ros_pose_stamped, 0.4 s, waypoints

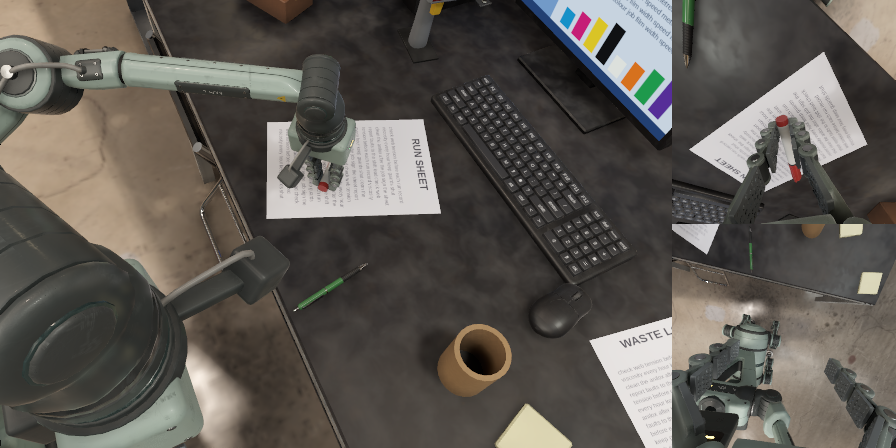R 439 -198 352, 0 0 -100, 0 -100 0, 116. L 712 132 52, 12 12 -99, -71 71 0, 15. Camera 497 -293 736, 25 43 -87, 90 -43 4
right_pose: {position: {x: 0.4393, y: -0.1977, z: 0.3520}, orientation: {x: -1.000, y: 0.000, z: 0.000, w: 0.000}}
right_gripper: {position: 0.1160}
left_pose: {position: {x: 0.7125, y: 0.1318, z: 0.0524}, orientation: {x: -0.381, y: 0.921, z: 0.034, w: 0.080}}
left_gripper: {position: 0.0151}

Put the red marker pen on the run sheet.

right_pose: {position: {x: 0.4392, y: -0.1974, z: 0.3524}, orientation: {x: -1.000, y: 0.000, z: 0.000, w: 0.000}}
left_pose: {position: {x: 0.7130, y: 0.1337, z: 0.0237}, orientation: {x: -0.380, y: 0.921, z: 0.033, w: 0.080}}
left_gripper: {position: 0.0000}
